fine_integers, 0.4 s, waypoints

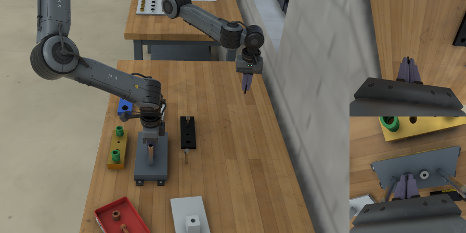R 293 -169 60, 0 0 -100, -68 73 0, 8. L 360 280 142, 0 0 -100, -80 -60 0, 5. Base. Camera 991 -834 963, -53 59 -62, 73 68 2
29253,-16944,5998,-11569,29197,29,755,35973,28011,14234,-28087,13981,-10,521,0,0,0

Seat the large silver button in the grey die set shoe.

29255,-16948,4561,-11550,29180,46,877,35977,28067,14247,-28083,13979,-3,0,1,1,3
